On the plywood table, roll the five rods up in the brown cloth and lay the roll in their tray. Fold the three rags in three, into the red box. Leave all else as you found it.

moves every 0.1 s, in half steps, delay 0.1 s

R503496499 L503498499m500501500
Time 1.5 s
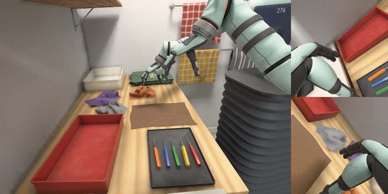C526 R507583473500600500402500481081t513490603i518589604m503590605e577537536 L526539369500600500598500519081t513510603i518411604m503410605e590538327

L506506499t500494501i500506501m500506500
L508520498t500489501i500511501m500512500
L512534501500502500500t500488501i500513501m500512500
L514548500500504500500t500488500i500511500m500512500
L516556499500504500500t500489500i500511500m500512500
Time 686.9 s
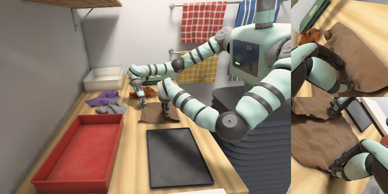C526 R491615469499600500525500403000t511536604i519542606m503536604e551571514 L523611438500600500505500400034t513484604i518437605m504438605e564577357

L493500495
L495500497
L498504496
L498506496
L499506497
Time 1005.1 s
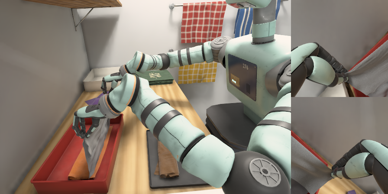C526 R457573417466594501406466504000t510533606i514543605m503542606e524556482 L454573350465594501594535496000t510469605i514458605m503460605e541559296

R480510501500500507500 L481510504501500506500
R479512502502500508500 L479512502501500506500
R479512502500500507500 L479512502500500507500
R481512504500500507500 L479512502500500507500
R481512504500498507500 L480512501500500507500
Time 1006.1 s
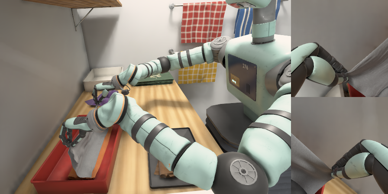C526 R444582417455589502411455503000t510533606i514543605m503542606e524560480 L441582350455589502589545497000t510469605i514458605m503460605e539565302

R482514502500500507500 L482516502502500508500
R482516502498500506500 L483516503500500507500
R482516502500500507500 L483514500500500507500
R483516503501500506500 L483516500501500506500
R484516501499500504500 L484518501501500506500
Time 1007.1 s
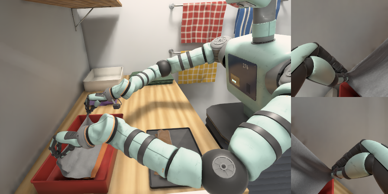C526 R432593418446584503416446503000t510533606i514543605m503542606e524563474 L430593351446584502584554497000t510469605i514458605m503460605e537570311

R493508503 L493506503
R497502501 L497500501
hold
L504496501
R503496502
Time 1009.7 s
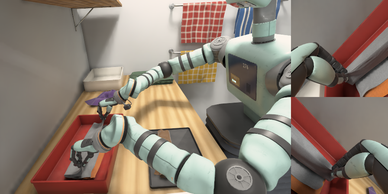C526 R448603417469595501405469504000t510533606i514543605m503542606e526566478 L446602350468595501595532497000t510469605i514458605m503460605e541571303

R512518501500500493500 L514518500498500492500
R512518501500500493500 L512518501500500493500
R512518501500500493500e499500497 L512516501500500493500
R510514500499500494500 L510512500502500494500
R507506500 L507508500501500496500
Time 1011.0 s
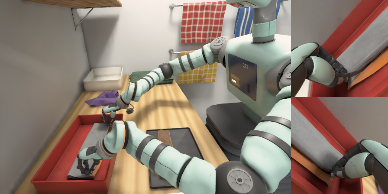C526 R452610417478597500403478504000t510533606i514543605m503542606e527568478 L450610350477597501597523497000t510469605i514458605m503460605e542572304

R507496500t503504498i503499499m500505499 L507496500t503496498i502499499m500494499
R507496500t503493499i502510500m500511500 L507496500t502505500i502491500m500489500
Rt502491499i501514501m500511500 Lt501508500i502486501m500488500
Rt502490499i501512500m500509500 Lt501509501i502488500m500491501
Rt500495500i501505500m500504500 Lt500504500i501494500
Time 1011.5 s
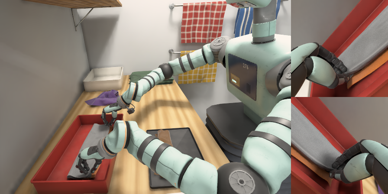C526 R453610417478597500403478504013t513527605i517553606m503553605e527569479 L451610350477597501597523497013t512474604i517448606m503448605e543572303

Rt500498500i500500499m500501500
Li500501500
R503498499501500503500
hold
R502496501500500500500
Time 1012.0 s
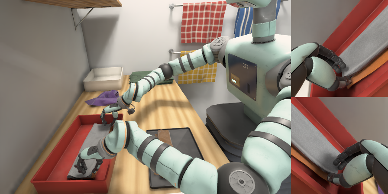C526 R453610417477597501403477504019t513524605i518555605m503555605e527569479 L451610350477597501597523497018t512476604i518446605m503445605e543572303

hold
hold
R503490502 L503490499
R504482505 L504482498
R504474505 L502474497499502502500
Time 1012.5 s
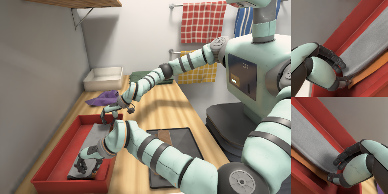C526 R453609417477597501403477504019t513524605i518555605m503555605e527569479 L451609350477597501597523497018t512476604i518446605m503445605e543572303

R504470505 L502468497
R504468505 L503468495
R504468505501502498500 L503468495e492480494
R504468505 L504468498
R504468505500500500500 L504468498
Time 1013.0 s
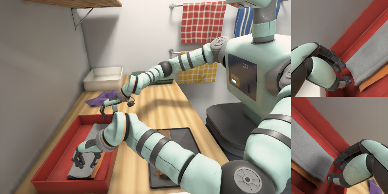C526 R454601418478597501403478504019t513524605i518555605m503555605e527566481 L451601349477597501597523496018t512476604i518446605m503445605e542568300

R504466505 L504466498
R504466505e495480504 L505466496
R505468503 L505468496
R505470503 L504468498
R505476503 L504474498
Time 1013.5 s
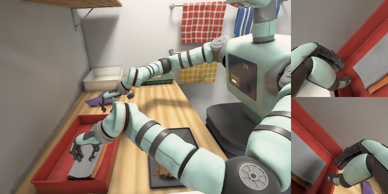C526 R454593419477597501403477504019t513524605i518555605m503555605e526562483 L452593348477597501597523496018t512476604i518446605m503445605e542564299

R503482502 L503482499
R502488501 L502490501
L503494499
hold
hold
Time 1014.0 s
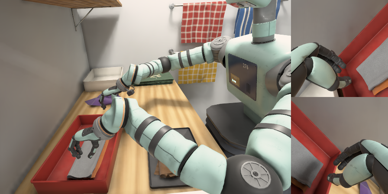C526 R454590420477597501403477504019t513524605i518555605m503555605e525560483 L452590347477597501597523496018t512476604i518446605m503445605e542562298

R505494503503492499500t500497500i500503500m500503500
R507494507503484499500
R508492513506476499500
R510490514506472499500
R511490512506470499500
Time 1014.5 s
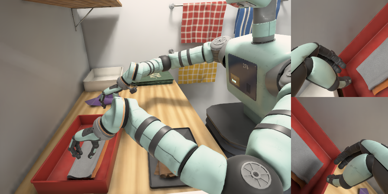C526 R455589421478598501403478489024t513521605i518558605m503558605e526559487 L452590347477597501597523496018t512476604i518446605m503445605e542563298

R510490514508468498500
R510490514508468498500
R511492512507470497500
R511494512507470497500
R509494511506468499500 L502496501
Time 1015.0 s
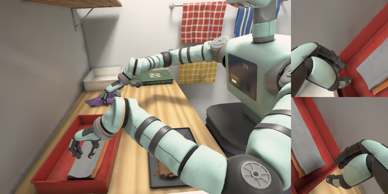C526 R458588425479598502410481460025t513521605i518558605m503558605e529556495 L452590347477597501597523496018t512476604i518446605m503445605e542563298

R510494510506468499500
R512496511507470497500
R512500511507470497500
R512500508507468497500
R512500508507468497500
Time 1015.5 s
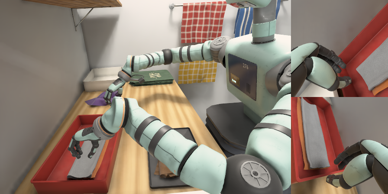C526 R460588428480598502427486433025t513521605i518558605m503558605e532553500 L452590347477597501597523496018t512476604i518446605m503445605e542562298

R513502506507468497500
R513504506507470497500
R513504506507470497500
R513504506508468496500
R513504506508468496500
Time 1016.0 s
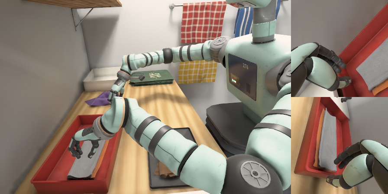C526 R463590429481598503450493414025t513521605i518558605m503558605e532552502 L452590347477597501597523496018t512476604i518446605m503445605e542562298

R513504506507470497500
R513504506507470497500
R511502505506476499500
R508500503503484499500
R506500499501492498500
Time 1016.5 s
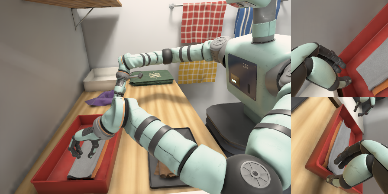C526 R466591431483598504474499403025t513521605i518558605m503558605e532552501 L452590347477597501597523496018t512476604i518446605m503445605e542562298

R503498499
hold
hold
hold
B500494500
B500484500
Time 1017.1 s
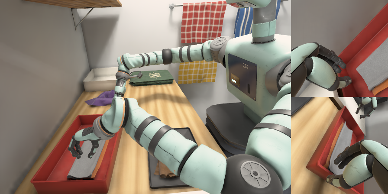C526 R466591431483599504476500403025t513521605i518558605m503558605e532553500 L452590347477597501597523496018t512476604i518446605m503445605e542562298

L503496507498500499500 B500473500
B499463500
B499454500
B499447500
B499441500
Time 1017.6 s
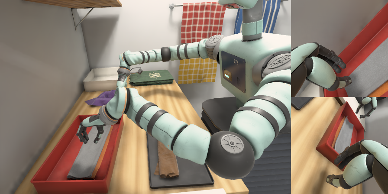C526 R466591451483599504476500403025t513521605i518558605m503558605e532553517 L451590367477597501597523495018t512476604i518446605m503445605e541562315

B500437500
B500436500
B499437500
L503496499 B499439500
B499444500
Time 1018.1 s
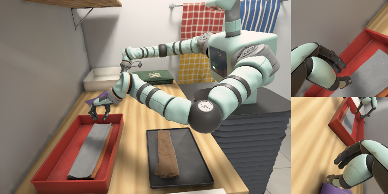C526 R465592486483599504476499403025t513521605i518558605m503558605e531553552 L450590402478597500597522496018t512476604i518446605m503445605e540562349

B499450500
B500458500
B500468500
B500479500
B500490500
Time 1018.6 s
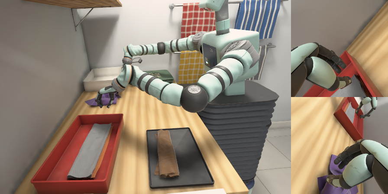C526 R464592510483599503476499403025t513521605i518558605m503558605e530553577 L450590426478597500597522496018t512476604i518446605m503445605e540562375

hold
hold
hold
hold
R501504503
